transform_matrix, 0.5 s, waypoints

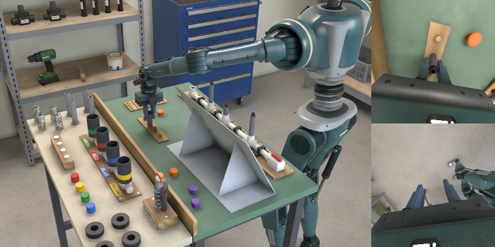R 269 -380 151, -1 0 -100, -96 27 1, 50. L 522 475 53, 0 1 -100, -26 -97 -1, 20. Base. Camera -743 1464 997, 62 -59 -52, -69 -73 1
right matrix: -0.270 -0.963 -0.013 0.269 -0.963 0.270 -0.002 -0.380 0.005 0.012 -1.000 0.151; gripper: 0.050
left matrix: 0.967 -0.255 0.004 0.522 -0.255 -0.967 0.006 0.475 0.002 -0.007 -1.000 0.053; gripper: 0.020
base: 0.000 0.000 0.000

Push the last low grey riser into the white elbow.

right matrix: -0.270 -0.963 -0.012 0.269 -0.963 0.270 -0.002 -0.380 0.005 0.012 -1.000 0.151
left matrix: 0.967 -0.254 0.004 0.522 -0.254 -0.967 0.006 0.474 0.002 -0.007 -1.000 0.074; gripper: 0.000
